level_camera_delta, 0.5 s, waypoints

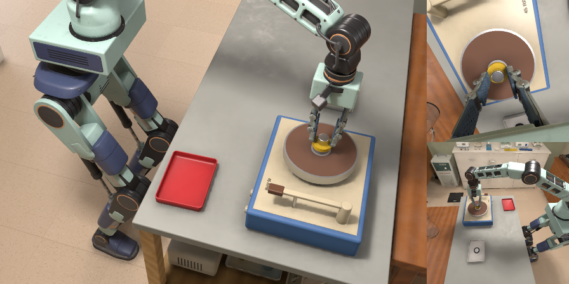R 268 878 804, 1 100 -1, -94 1 35, 37. Base. Camera 1822, 1 75 66, 100 -1 0

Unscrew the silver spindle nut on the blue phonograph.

R500500500501628499500 B500500500
